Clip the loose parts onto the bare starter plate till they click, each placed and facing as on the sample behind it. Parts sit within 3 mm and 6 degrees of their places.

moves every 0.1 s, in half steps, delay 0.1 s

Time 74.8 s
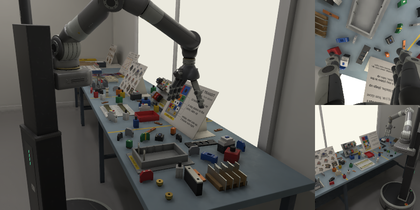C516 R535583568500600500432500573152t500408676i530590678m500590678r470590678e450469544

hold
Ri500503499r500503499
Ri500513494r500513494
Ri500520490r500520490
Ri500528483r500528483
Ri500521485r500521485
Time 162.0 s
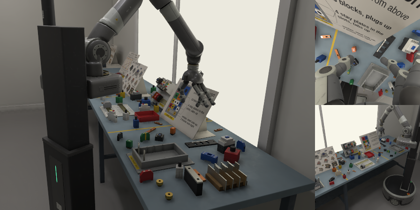C516 R551595600499600500570501429076t500449675i530624657m500548678r470625657e484457589

R609500443501520497500
R609500443499518498500
R610500442499518498500
R610504442501518497500
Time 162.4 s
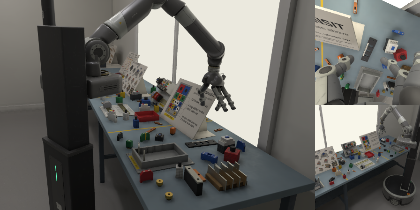C516 R575595587499600499558500419076t500449675i530624657m500548678r470625657e498469585

R609510443501518497500
R604528446500516500500
R597550451500514500500
R578578459501512497500
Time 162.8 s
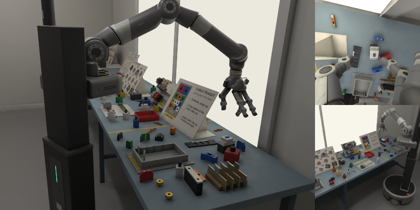C516 R599599575498600500547501412076t500449675i530624657m500548678r470625657e514490578

R556600469499510496500
R530606484501506497500
R512600497
R504578499
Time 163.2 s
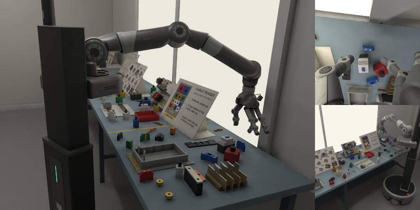C516 R610621569498600500541501409076t500449675i530624657m500548678r470625657e521514572

R501550502
R499524503
R499506503501500497500
hold
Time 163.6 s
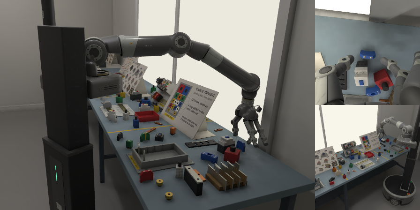C516 R610630569499600500541500409076t500449675i530624657m500548678r470625657e522518572

hold
R500500500
hold
hold
R498520497500506500500
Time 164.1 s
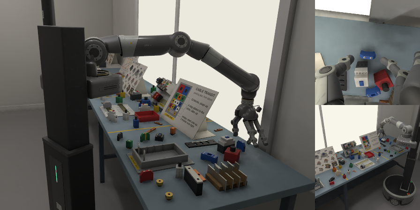C516 R610630569499600500541500409076t500449675i530624657m500548678r470625657e522518572

R498540494499510498500
R499548496
R500540500
R498524501
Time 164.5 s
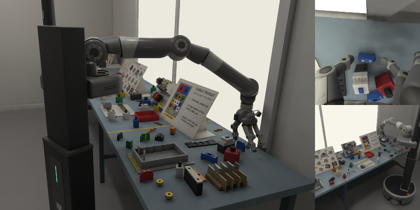C516 R610638568500600500537500407076t500449675i530624657m500548678r470625657e522525571

hold
hold
hold
hold
Rt500509500m500492500
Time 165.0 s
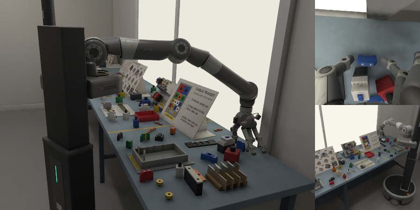C516 R610640568500600500537500407076t500449675i530624657m500548678r470625657e522525571

Rt500512500m500488500
Rt500512500m500488500
Rt500501500m500499500
Rt500510498i500497503m500485497r500497503
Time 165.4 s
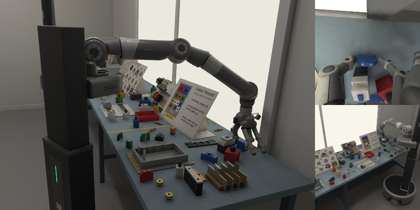C516 R610640568500600500537500407055t500459676i530624657m500538678r470625657e522525571

Rt500523494i500493506m500466489r500493506
Rt500536488i500493506m500449477r500493506
Rt500537486i500492506m500448474r500492506
Rt500537487i500492506m500449476r500492506
